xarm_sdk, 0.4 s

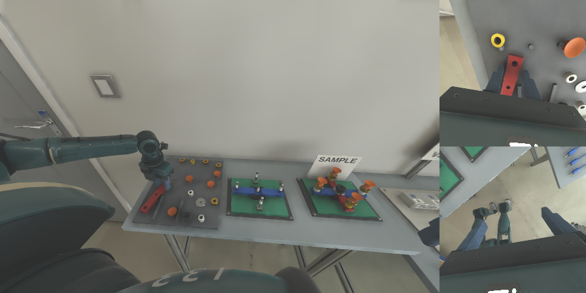R 331 -279 258, 0 0 -100, 0 -100 0, 110. L 350 399 29, -1 0 -100, 7 -100 0, 36. Base. Camera 108 36 506, 72 33 -61, 42 -91 0
right.set_servo_cartesian([330.9, -279.4, 257.9, 180.0, 0.0, -0.1])
right.set_gripper_position(850)
left.set_servo_cartesian([350.4, 398.7, 29.0, -179.7, 0.3, 3.9])
left.set_gripper_position(281)
base.move(0.0, 0.0, 0.0)

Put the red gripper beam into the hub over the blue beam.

right.set_servo_cartesian([330.8, -279.5, 258.0, 180.0, 0.0, -0.1])
left.set_servo_cartesian([351.0, 398.9, 20.8, -179.7, 0.2, 3.9])
base.move(-0.2, -0.1, 0.0)
